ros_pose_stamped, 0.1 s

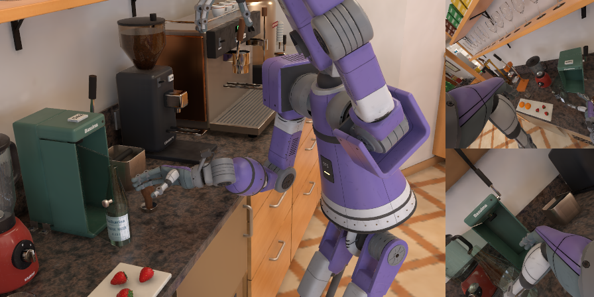R 508 -203 144, 95 22 -21, 22 -97 0, 94, tips 15 -8 124, 21 101 125, 4 102 125, -12 102 122. L 354 26 611, 0 0 -100, -100 0 0, 96, tips 15 12 123, 21 -106 124, 4 -106 125, -13 -107 122. Camera 828 1098 793, -37 -85 -38, -91 40 -3
right_pose: {position: {x: 0.5082, y: -0.2026, z: 0.1436}, orientation: {x: -0.773, y: -0.089, z: -0.624, w: 0.070}}
right_gripper: {position: 0.0939}
right_thumb: {thumb_x: 0.0149, thumb_y: -0.0075, thumb_z: 0.1240}
right_index: {index_x: 0.0209, index_y: 0.1010, index_z: 0.1251}
right_middle: {middle_x: 0.0040, middle_y: 0.1017, middle_z: 0.1252}
right_ring: {ring_x: -0.0124, ring_y: 0.1020, ring_z: 0.1216}
left_pose: {position: {x: 0.3541, y: 0.0259, z: 0.6111}, orientation: {x: 0.707, y: -0.707, z: 0.001, w: 0.000}}
left_gripper: {position: 0.0960}
left_thumb: {thumb_x: 0.0150, thumb_y: 0.0120, thumb_z: 0.1231}
left_index: {index_x: 0.0211, index_y: -0.1056, index_z: 0.1242}
left_middle: {middle_x: 0.0040, middle_y: -0.1062, middle_z: 0.1253}
left_ring: {ring_x: -0.0126, ring_y: -0.1069, ring_z: 0.1215}

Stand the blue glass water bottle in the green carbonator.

right_pose: {position: {x: 0.5368, y: -0.1954, z: 0.1306}, orientation: {x: -0.773, y: -0.089, z: -0.624, w: 0.070}}
right_gripper: {position: 0.0876}
right_thumb: {thumb_x: 0.0149, thumb_y: -0.0025, thumb_z: 0.1250}
right_index: {index_x: 0.0209, index_y: 0.0980, index_z: 0.1261}
right_middle: {middle_x: 0.0040, middle_y: 0.1007, middle_z: 0.1252}
right_ring: {ring_x: -0.0124, ring_y: 0.0992, ring_z: 0.1216}
left_pose: {position: {x: 0.3546, y: 0.0261, z: 0.6111}, orientation: {x: 0.707, y: -0.707, z: 0.001, w: 0.000}}
